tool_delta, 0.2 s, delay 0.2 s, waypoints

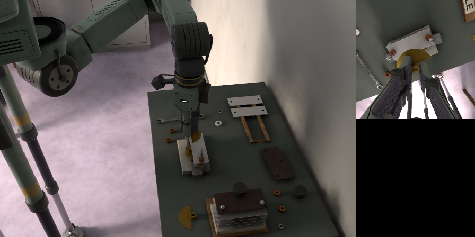R 20 633 639, 0 100 0, -27 0 -96, 12. Base. Camera 1528, -1 69 73, 100 1 0

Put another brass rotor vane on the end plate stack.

R500500504500500500497 B499500500
